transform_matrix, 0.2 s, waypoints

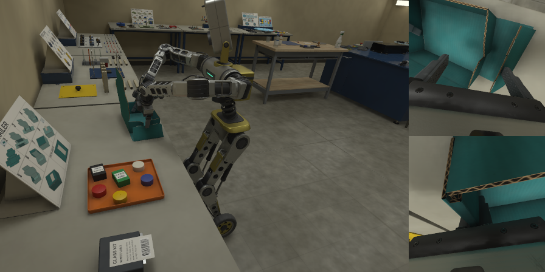R 492 -246 29, 48 1 -88, -5 100 -2, 9. L 475 13 96, 2 -40 -92, -5 91 -40, 105. Base. Camera 704 1223 708, -38 -78 -50, -92 39 9
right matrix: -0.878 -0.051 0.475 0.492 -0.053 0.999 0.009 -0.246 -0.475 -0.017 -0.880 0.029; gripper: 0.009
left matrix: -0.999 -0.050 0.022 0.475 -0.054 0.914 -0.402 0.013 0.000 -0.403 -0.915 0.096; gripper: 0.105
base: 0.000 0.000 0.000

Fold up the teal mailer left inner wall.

right matrix: -0.880 -0.052 0.471 0.489 -0.066 0.998 -0.013 -0.250 -0.470 -0.042 -0.882 0.017; gripper: 0.000
left matrix: -0.999 -0.048 0.026 0.478 -0.054 0.905 -0.423 -0.010 -0.003 -0.423 -0.906 0.069
